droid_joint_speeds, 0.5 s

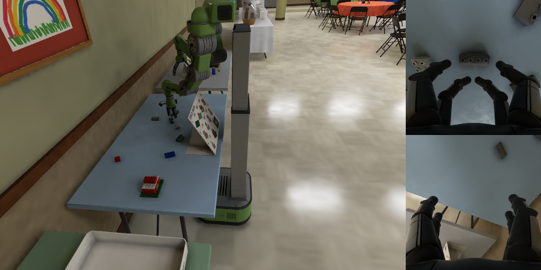R joints 46 -20 80 54 118 150 47, 360 -487 1042, 0 0 -100, 90 43 0, 126, tips 18 -74 147, 18 74 147, -18 74 147, -18 -74 147. L joints -48 18 15 49 150 98 -42, 395 -154 804, 0 0 -100, 50 -87 0, 82, tips 18 49 147, 18 -49 147, -18 -11 147, -18 11 147. Torso joints 831. Base. Camera -103 1434 1680, 14 -83 -54, -99 -13 -6

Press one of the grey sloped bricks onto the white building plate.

[0.00, 0.00, 0.00, 0.00, 0.00, 0.00, 0.00, 0.00, 0.000, 0.000, 0.000, 0.000, 0.000, 0.000, 0.000, 0.000, 0.000, 0.000, 0.000, 0.000, -0.03, 0.05, -0.05, -0.05, 0.03, -0.07, 0.06, 0.34, 0.000, 0.000, 0.000, 0.000, 0.000, 0.000, 0.000, 0.000, 0.000, 0.000, 0.000, 0.000, 0.000, 0.000, 0.000, 0.000]
